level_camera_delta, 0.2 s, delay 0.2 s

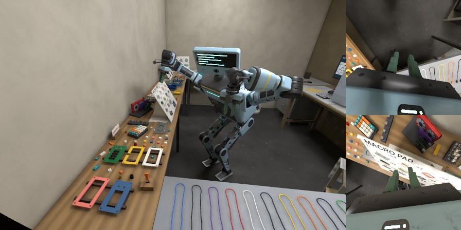R -100 344 1269, -26 96 -13, -47 -1 88, 26. L 308 393 778, 1 100 1, 76 -1 -65, 26. Base. Camera 645, 0 46 89, 100 1 0

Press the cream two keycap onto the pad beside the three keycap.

R534549398497526507500 L500500500 B500500500
